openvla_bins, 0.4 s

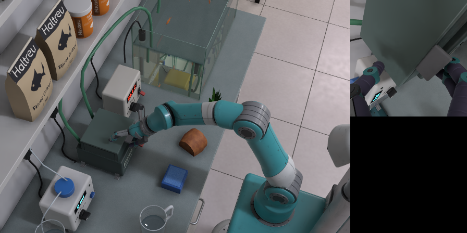R -173 79 1604, -67 37 64, 73 15 67, 63, tips 0 -40 122, 10 38 123, -10 38 123. Camera 1526, 4 -57 -82

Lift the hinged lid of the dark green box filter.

125 104 93 139 124 126 154 128 128 128 128 128 128 128 128 128
